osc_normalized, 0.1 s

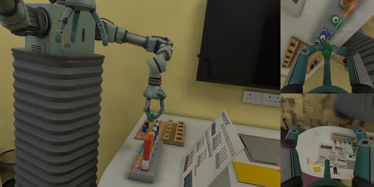R 377 -243 517, 0 0 -100, 0 100 0, 142, tips 0 -82 147, 71 41 147, -71 41 147. L 451 159 190, 0 0 -100, -7 -100 0, 18, tips 0 16 145, 15 -9 146, -15 -9 146. Base. Camera 957 -818 534, -50 84 -21, 85 52 9

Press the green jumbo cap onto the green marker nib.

[0.001, -0.003, -0.001, 0.000, 0.000, 0.000, -1.00, 0.000, 0.000, 0.000, 0.000, 0.000, 0.000, 0.000, 0.000, 0.000, 0.072, -0.093, 0.011, 0.000, 0.000, 0.000, 0.95, 0.000, 0.000, 0.000, 0.000, 0.000, 0.000, 0.000, 0.000, 0.000, 0.000, 0.000, 0.000]
